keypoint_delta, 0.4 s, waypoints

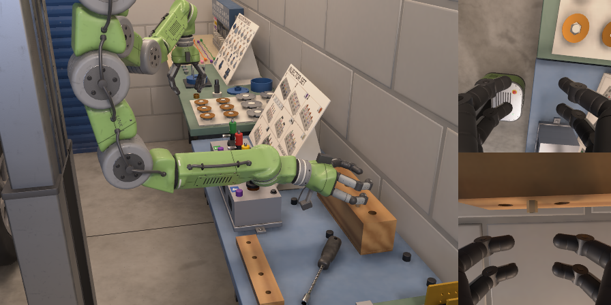R 305 540 1019, 95 28 15, -15 0 99, 40, tips 18 -28 131, 18 28 131, -18 28 130, -18 -28 130. L -153 484 1638, 0 100 0, 96 0 27, 55, tips 18 36 147, 18 -36 146, -18 -36 147, -18 37 146. Base. Camera 682, -1 41 91, 100 2 0

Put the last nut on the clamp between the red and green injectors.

R500500500510500433489499566t500458516i500538517m500538517r500462517 L500500500495500499503500501t500500499i500500500m500500500r500500500 B500500500
